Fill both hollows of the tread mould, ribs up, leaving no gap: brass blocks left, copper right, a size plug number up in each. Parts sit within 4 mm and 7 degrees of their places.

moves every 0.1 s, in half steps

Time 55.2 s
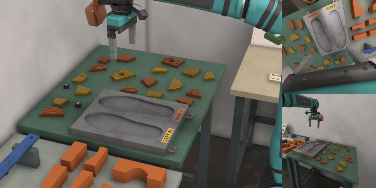C532 R490664592500600500455500411110

R502498499500500500460
R498498507500496500460
R491498518500488500460
R476502539500476500468
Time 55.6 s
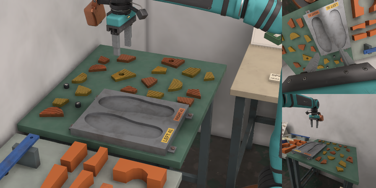C532 R489664594500600500458500409054

R462504558500462500500
R445510580500448500500
R434516598500436500500
R428522611500428500500
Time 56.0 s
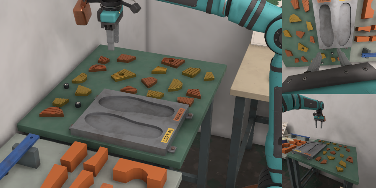C532 R480666607500600500487500401051

R423526616500424500500
R423532616501424502500
R423538616501424502500
R424548614501426502500
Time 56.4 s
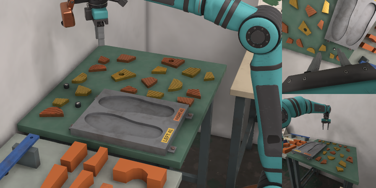C532 R468671623500600500525500403051

R424554612500426500500
R427564609502430499500
R430574606502432499500
R435588600501436502500
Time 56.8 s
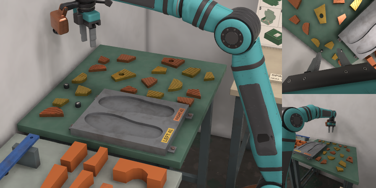C532 R454683643500600500565500424051

R439600592501440502500
R448616581500446500500
R456628566500456500500
R467630548500468500500
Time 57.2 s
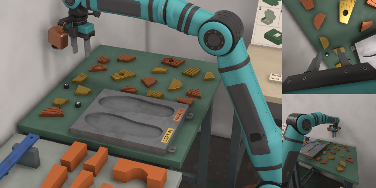C532 R445702657500600499585499447051

R480622531501480502500
R490600516503488501500
R497576505
R500554500
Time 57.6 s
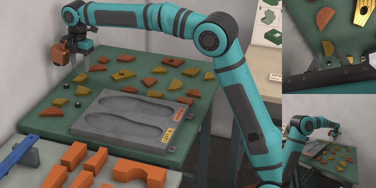C532 R443719660500600500588500453051

R500534500
R502520499
hold
hold
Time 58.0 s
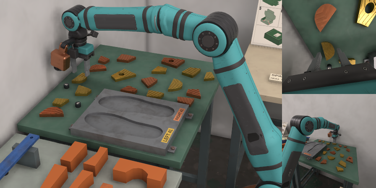C532 R443723660500600500588500453051

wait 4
R501496497
hold
hold
R502496499
hold
hold
R501508497
R501520497
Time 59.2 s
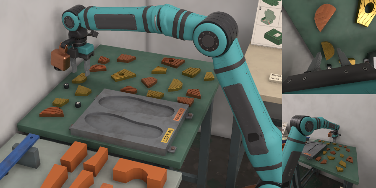C532 R443723660500600500588500453051

R501526497
R501524497
hold
R502504499500500500460
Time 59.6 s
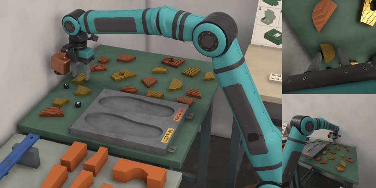C532 R443727660500600500588500453051

R502500499500500500460
R502498499500500500460
hold
R502496499500500500460
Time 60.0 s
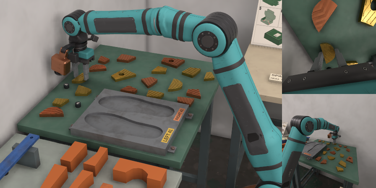C532 R443727660500600500588500453038

hold
R501494497
R506484492
R512470484
R529456464
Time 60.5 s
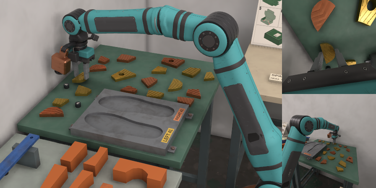C532 R444725658500600500588500453038

R544452440501502502500
R565450413
R577452392500502500500
R587458381498504501500
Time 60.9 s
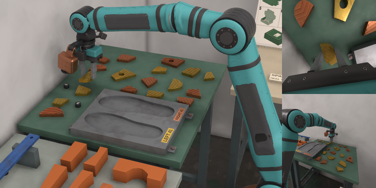C532 R454718644500600501588501452038

R589466376
R593474375
R592476373499502498500
R592480373499504498500
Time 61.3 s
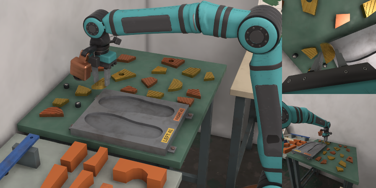C532 R469714624500600500587500451038

R592482373
R594484372498504501500
R594484372
R594486372498502501500
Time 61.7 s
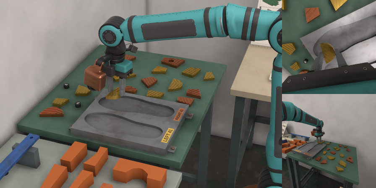C532 R482712606500600500586500449038

R594490372500502500500
R594492372499504498500
R594494372
R592496373497504499500
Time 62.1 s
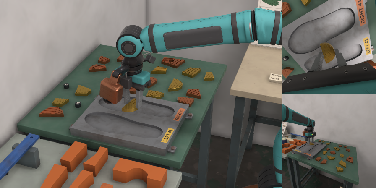C532 R499711582500600501585500447038

R591498375
R583504388498502501500
R571510405498502501500
R549520435
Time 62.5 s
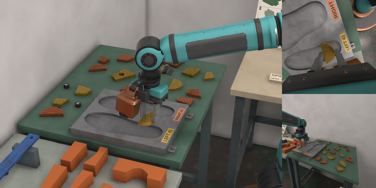C532 R512712564500600500584500446038

R528528462
R512528484
R505524494
R502512499
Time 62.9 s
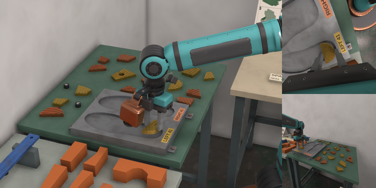C532 R514717561500600500584500446038

hold
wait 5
R502498499
hold
R502502499
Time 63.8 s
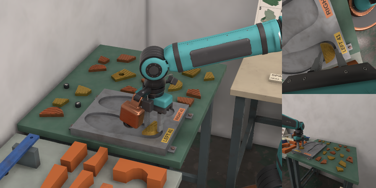C532 R514718561500600500584500446038

R502506499
R502508499
R502510499
R502508499
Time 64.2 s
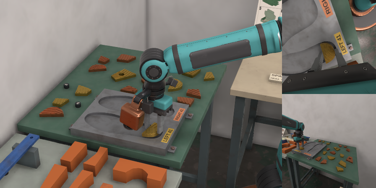C532 R514720561500600500584500446038

R504508499
R508506498
R510504497
R510504497
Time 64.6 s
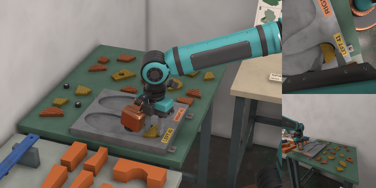C532 R515721561500600500584500446038

R509504495
R509502495
R508500498
hold
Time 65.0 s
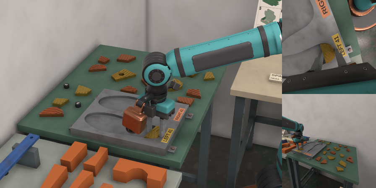C532 R516722560500600500584500446038

hold
hold
R502498499500500500510
R502498499500500500507
hold
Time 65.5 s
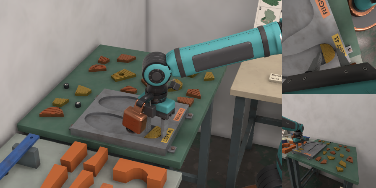C532 R516722560500600500584500446045

hold
hold
R502490499
R500482500
R491474505
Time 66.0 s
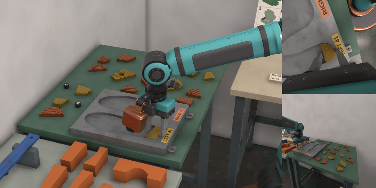C532 R516721560500600500584500446045

R477472513
R453472529500498500500
R428472545500496500508
R400476563502494499500
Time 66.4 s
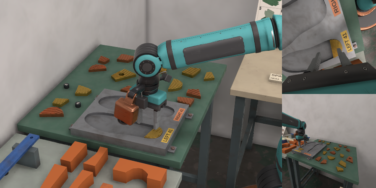C532 R508717565500600499585500447053

R378480573503492501500
R366484581503492501500
R363488585501492502500
R361492585500492500500
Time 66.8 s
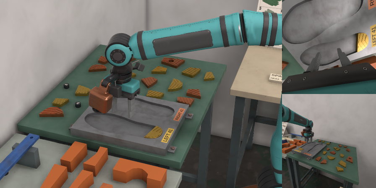C532 R486714578500600500587500451053

R362494587500490500500
R361496585501490502500
R361498585501490502500
R361500585501492502500
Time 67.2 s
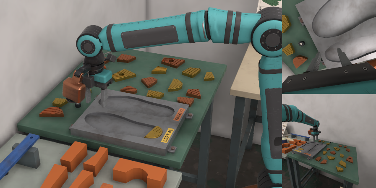C532 R463714592500600499590500456053

R362502587503492501500
R362506587503492501500
R365508584503492501500
R377512576501492502500
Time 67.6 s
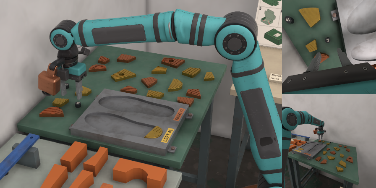C532 R440715606500600500592500460053

R396516564501494502500
R430524543
R462532525
R485532511500498500500
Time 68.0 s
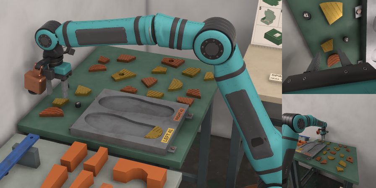C532 R428720613500600500592500462053

R497526505
hold
hold
hold
hold
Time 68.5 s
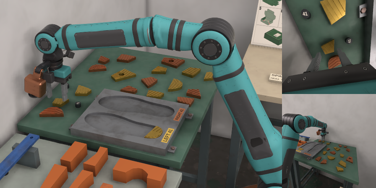C532 R428722614500600500593500462053

hold
R502510499
R502522499
R502526499
R503522501
